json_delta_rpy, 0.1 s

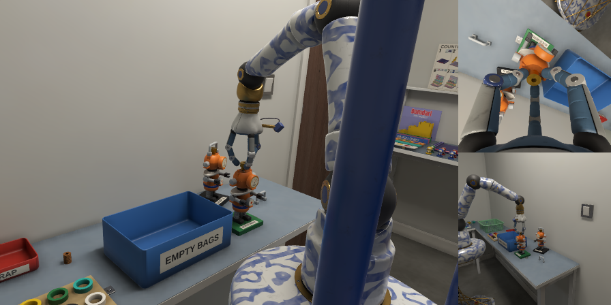R 520 -62 1004, 0 0 -100, -31 95 0, 26, tips 0 -20 147, 19 11 147, -18 11 146. Base. Camera -282 422 1305, 85 -45 -28, -46 -89 6

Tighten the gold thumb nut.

{"arm": {"rotation": {"roll": 0.0, "pitch": 0.0, "yaw": 11.7}, "grip": 0.12, "thumb": {"thumb_x": 0.0, "thumb_y": -1.1, "thumb_z": -0.4}, "index": {"index_x": -1.1, "index_y": -1.1, "index_z": 0.0}, "middle": {"middle_x": 1.2, "middle_y": -0.6, "middle_z": 0.0}}}
